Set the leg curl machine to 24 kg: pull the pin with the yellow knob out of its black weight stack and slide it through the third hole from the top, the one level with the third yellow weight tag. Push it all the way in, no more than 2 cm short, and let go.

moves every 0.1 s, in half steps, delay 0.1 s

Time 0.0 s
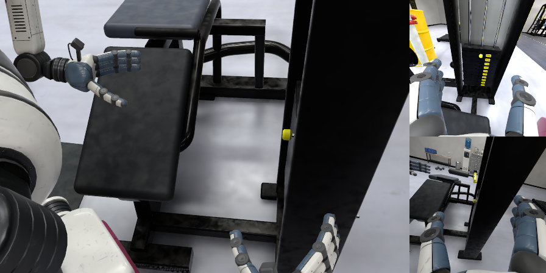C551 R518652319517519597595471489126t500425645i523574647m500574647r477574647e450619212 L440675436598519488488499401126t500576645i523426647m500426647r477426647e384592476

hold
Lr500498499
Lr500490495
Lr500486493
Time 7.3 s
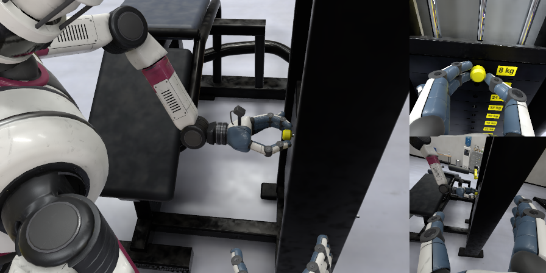C551 R518669319517519597595471489126t500425645i523574647m500574647r477574647e451626217 L535714417599500486486500401022t500521645i523482647m500481647r477401632e440649451

Lt500501500i500505500
Lt500496499i500502499m500505498
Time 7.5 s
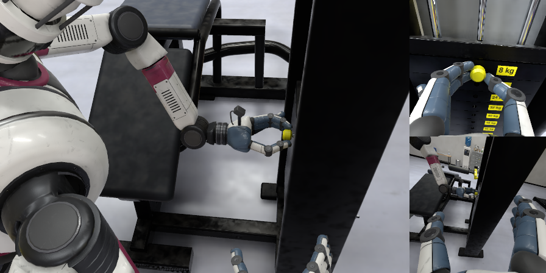C551 R518669319517519597595471489126t500425645i523574647m500574647r477574647e451626217 L535714417599500486486500401021t500520645i523484647m500481648r477401632e440649451

Lt500485494i500509496m500513495r500499499
Lt500477490i500514493m500518493r500503502
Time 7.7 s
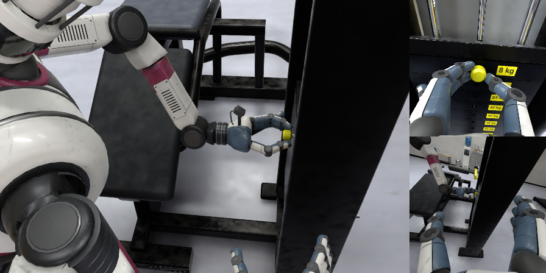C551 R518669319517519597595471489126t500425645i523574647m500574647r477574647e451626217 L535714417599500486486500401022t500521645i523486647m500482647r477401632e440649451

Li500514494r500506504
Li500514494m500518493r500506504
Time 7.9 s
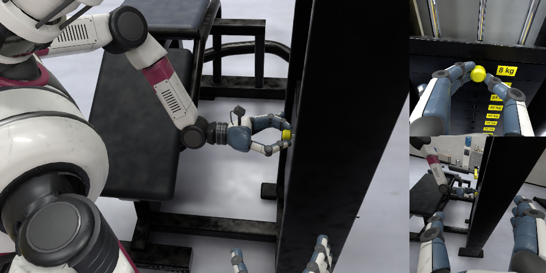C551 R518669319517519597595471489126t500425645i523574647m500574647r477574647e451626217 L535714417599500486486500401018t500518645i523487646m500483646r477403634e440649451

Lr500503502
Lr500501500
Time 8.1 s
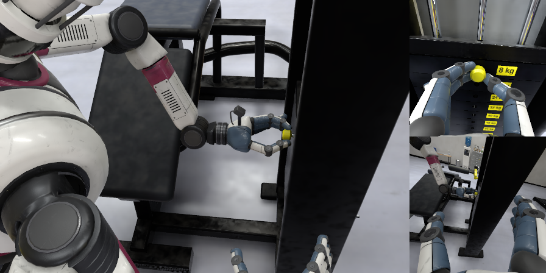C551 R518669319517519597595471489126t500425645i523574647m500574647r477574647e451626217 L535714417599500486486500401018t500518644i523487646m500483646r477410639e440649451

hold
L496500501
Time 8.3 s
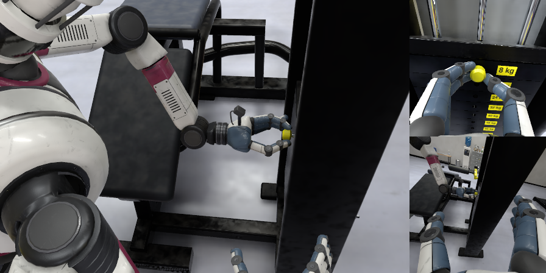C551 R518669319517519597595471489126t500425645i523574647m500574647r477574647e451626217 L535714417599500486486500401018t500518644i523487646m500483646r477413641e440649451

L489500502
L479500504
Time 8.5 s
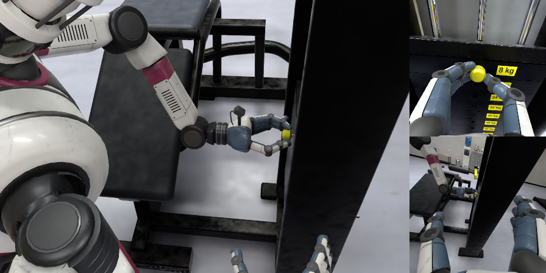C551 R518669319517519597595471489126t500425645i523574647m500574647r477574647e451626217 L535714417599500486486500401018t500518644i523487646m500483646r477415643e440649451

L469500504
L458500508
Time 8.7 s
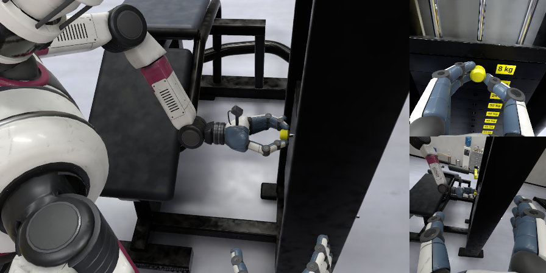C551 R518669319517519597595471489126t500425645i523574647m500574647r477574647e451626217 L533714417599500486486500401018t500518644i523487646m500483646r477416643e439648452

L447500508
L441500508
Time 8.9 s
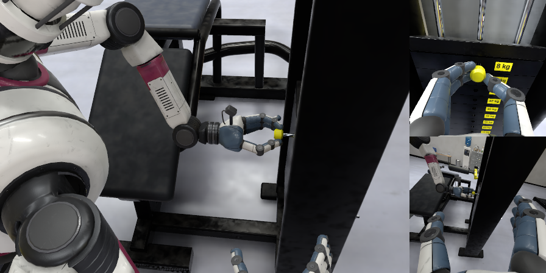C551 R518669319517519597595471489126t500425645i523574647m500574647r477574647e451626217 L529714418599500486486500401018t500518644i523487646m500483646r477416643e437648455

L439500508t500477489i500516493m500520492r500496497
L443500509t500475488i500519492m500522491
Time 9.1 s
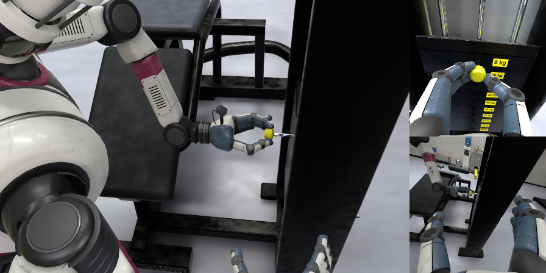C551 R518669319517519597595471489126t500425645i523574647m500574647r477574647e451626217 L523714418599500486486500401018t500518644i523487646m500483646r477416643e435647458

L449500508t500474486i500520491m500523490
L458498506t500474487
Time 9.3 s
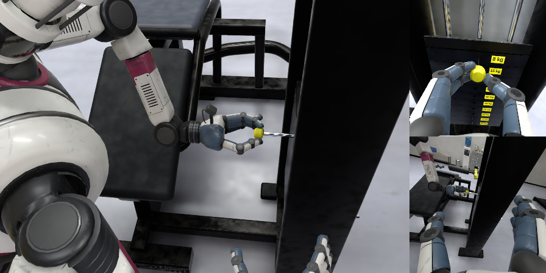C551 R518669319517519597595471489126t500425645i523574647m500574647r477574647e451626217 L516714419599500486486500401017t500518644i523487646m500483646r477416643e432646461

L466500505i500519491
L477506503
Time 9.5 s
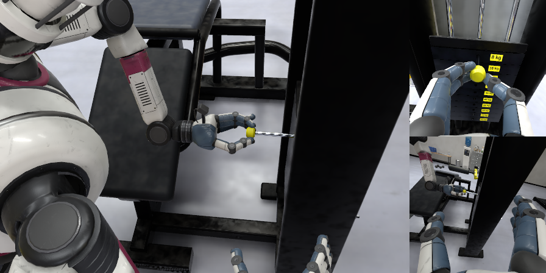C551 R518669319517519597595471489126t500425645i523574647m500574647r477574647e451626217 L512714420599500486486500401017t500517644i523487646m500483646r477416643e430646463

L485518501
L494534501
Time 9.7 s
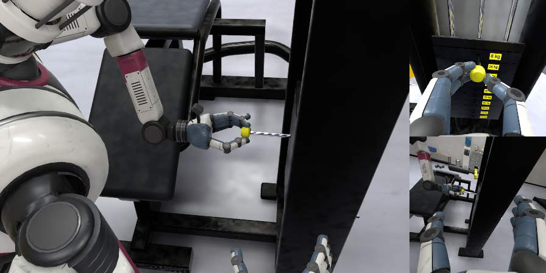C551 R518669319517519597595471489126t500425645i523574647m500574647r477574647e451626217 L509714421599500486486500401017t500517644i523487646m500483646r477417643e429646464

L498550500
L500558500
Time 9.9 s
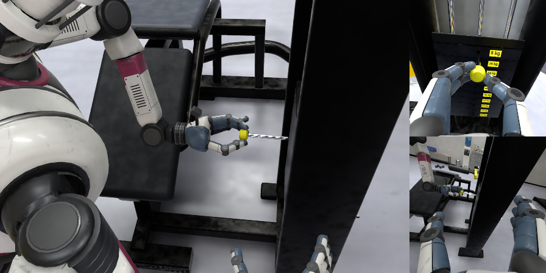C551 R518669319517519597595471489126t500425645i523574647m500574647r477574647e451626217 L508717421599500486486500401017t500517644i523487646m500483646r477417643e429649463

L502560498
L504552499
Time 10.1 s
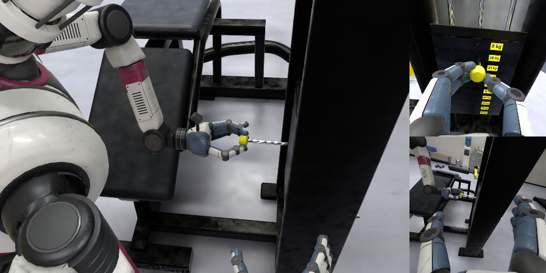C551 R518669319517519597595471489126t500425645i523574647m500574647r477574647e451626217 L508723421599500486486500401017t500517644i523487646m500483646r477417643e429654460

L504542499
L504528499
